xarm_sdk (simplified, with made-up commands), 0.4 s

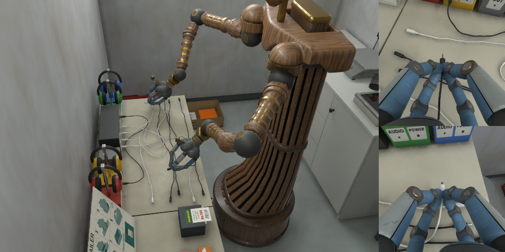R 696 -353 65, 70 -8 -71, -57 -65 -50, 5, tips 0 -11 178, 10 1 176, 2 14 179, -12 -2 178. L 613 296 90, 68 19 -70, 67 -54 50, 5, tips 0 12 179, 11 0 177, 2 -13 180, -14 2 179. Base. Camera 723 1539 1381, -12 -76 -63, -99 15 1
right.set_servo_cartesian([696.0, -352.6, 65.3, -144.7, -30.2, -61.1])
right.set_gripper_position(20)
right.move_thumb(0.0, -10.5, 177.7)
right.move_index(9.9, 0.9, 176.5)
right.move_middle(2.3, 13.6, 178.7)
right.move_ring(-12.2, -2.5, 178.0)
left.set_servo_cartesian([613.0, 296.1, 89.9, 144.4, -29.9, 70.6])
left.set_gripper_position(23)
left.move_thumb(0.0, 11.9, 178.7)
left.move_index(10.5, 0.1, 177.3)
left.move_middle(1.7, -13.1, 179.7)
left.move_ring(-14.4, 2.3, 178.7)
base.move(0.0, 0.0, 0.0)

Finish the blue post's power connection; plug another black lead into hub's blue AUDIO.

right.set_servo_cartesian([718.9, -375.7, 76.4, -142.8, -30.8, -60.7])
right.set_gripper_position(0)
right.move_thumb(0.0, -5.3, 174.7)
right.move_index(3.0, 0.5, 172.6)
right.move_middle(0.4, 2.6, 172.7)
right.move_ring(-3.1, -0.2, 172.9)
left.set_servo_cartesian([646.0, 221.8, 129.3, 142.6, -30.7, 68.4])
left.set_gripper_position(0)
left.move_thumb(0.0, 7.8, 176.7)
left.move_index(7.6, 0.0, 175.4)
left.move_middle(-0.3, -5.1, 175.7)
left.move_ring(-8.4, 0.3, 175.7)
